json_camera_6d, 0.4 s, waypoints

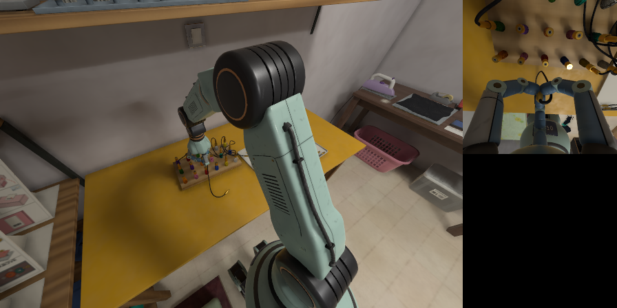R -133 34 714, 1 67 74, 100 -5 4, 3, tips 0 -9 130, 8 4 130, -9 5 130. Base. Head -34 49. Camera 713, 0 -66 -75
{"arm": {"position": [-0.133, 0.034, 0.714], "rotation": [-0.063, -0.739, 0.671, 0.998, -0.050, 0.038], "gripper": 0.003, "thumb": [0.000, -0.009, 0.130], "index": [0.008, 0.004, 0.130], "middle": [-0.009, 0.005, 0.130]}, "base": [0.000, 0.000, 0.000], "head": [-0.594, 0.852]}

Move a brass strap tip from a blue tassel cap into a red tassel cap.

{"arm": {"position": [-0.130, 0.035, 0.745], "rotation": [-0.047, -0.745, 0.666, 0.999, -0.038, 0.028], "gripper": 0.007, "thumb": [0.000, 0.006, 0.118], "index": [-0.012, -0.008, 0.110], "middle": [0.012, -0.008, 0.110]}, "base": [0.000, 0.000, 0.000], "head": [-0.593, 0.851]}
